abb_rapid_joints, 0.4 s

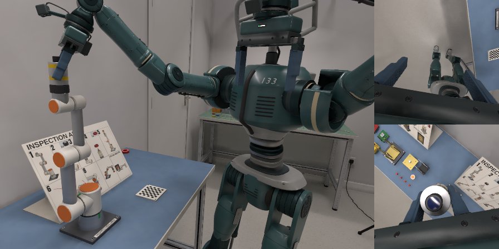R joints 94 -15 29 48 -38 -109 -6, 661 -213 1312, 43 -5 -90, -11 -99 0, 43. L joints 147 45 -110 105 -47 101 -122, 350 193 1322, 0 0 -100, 0 -100 0, 110. Torso joints 490. Base. Camera 778 482 1348, -61 -76 -25, -79 62 4
T_ROB_R: MoveAbsJ [93.5,-14.9,29.2,48.3,-37.5,-108.8,-6.1], vmax, fine, tool0;
T_ROB_R: g_MoveTo 43.2;
T_ROB_L: MoveAbsJ [146.8,44.5,-109.7,105.4,-46.8,101.2,-121.9], vmax, fine, tool0;
T_ROB_L: g_MoveTo 110.0;
Set_torso [490.4];
Set_base [0.0,0.0,0.0];

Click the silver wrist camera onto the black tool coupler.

T_ROB_R: MoveAbsJ [91.9,-14.9,29.3,48.8,-37.4,-108.2,-6.3], vmax, fine, tool0;
T_ROB_R: g_MoveTo 30.4;
T_ROB_L: MoveAbsJ [146.6,44.2,-109.8,105.0,-46.8,101.2,-122.0], vmax, fine, tool0;
